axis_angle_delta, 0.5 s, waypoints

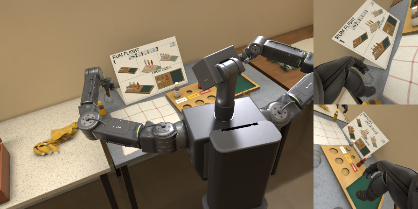R 497 -242 203, 0 0 -100, 82 58 0, 41, tips 13 13 105, 20 66 106, 6 67 106, -8 34 56, -18 33 50. L 596 411 152, 0 -1 -100, -94 34 0, 42, tips 12 -12 104, 20 -67 105, 5 -67 105, -8 -34 55, -18 -33 50. Base. Camera -596 297 991, 77 -8 -64, -18 -98 -9

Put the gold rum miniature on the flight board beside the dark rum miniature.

right position: 0.0 0.0 0.0; gripper: 4.1; thumb: 0.0 0.0 0.0; ring: 0.0 0.0 0.0; little: 0.0 0.0 0.0
left position: -0.5 6.8 -2.0; rotation: 0.92 -0.03 0.39 0.3; gripper: 4.3; thumb: 0.0 0.0 0.0; index: 0.0 0.0 0.0; middle: 0.0 0.0 0.0; ring: 0.0 0.0 0.0; little: 0.0 0.0 0.0
base: 0.0 0.0 0.0
